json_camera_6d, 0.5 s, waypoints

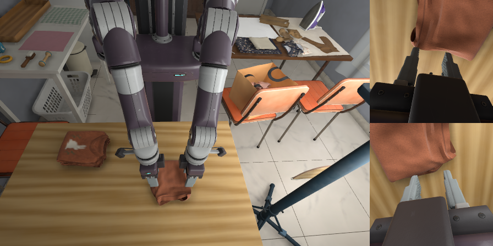R -108 190 672, 3 70 71, 6 71 -70, 43. L 13 191 675, -16 70 69, -9 -71 70, 43. Base. Camera 1528, 8 -62 -78
{"right": {"position": [-0.108, 0.190, 0.672], "rotation": [0.997, -0.067, 0.024, 0.065, 0.711, -0.700], "gripper": 0.043}, "left": {"position": [0.013, 0.191, 0.675], "rotation": [-0.983, -0.051, -0.175, -0.088, -0.708, 0.701], "gripper": 0.043}, "base": [0.000, 0.000, 0.000]}

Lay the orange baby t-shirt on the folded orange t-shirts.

{"right": {"position": [-0.118, 0.142, 0.709], "rotation": [0.990, -0.116, 0.076, 0.132, 0.620, -0.773], "gripper": 0.046}, "left": {"position": [0.013, 0.144, 0.712], "rotation": [-0.989, -0.080, -0.126, -0.050, -0.617, 0.786], "gripper": 0.046}, "base": [0.001, 0.000, 0.000]}
